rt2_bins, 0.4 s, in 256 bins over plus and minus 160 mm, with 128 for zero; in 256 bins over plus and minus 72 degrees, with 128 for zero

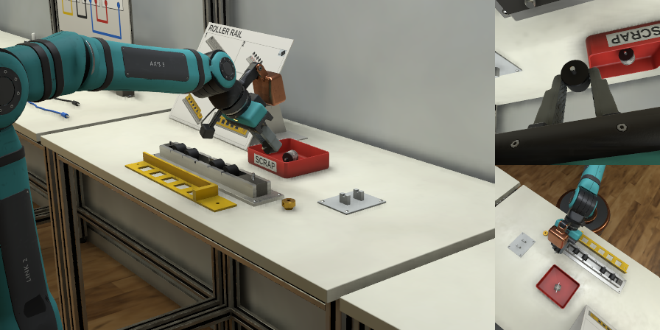R 663 -182 102, 56 -34 -76, 51 86 -1, 28. Camera -916 -833 602, 87 39 -31, 40 -92 -3

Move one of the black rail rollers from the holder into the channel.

0 143 205 127 128 128 128 255
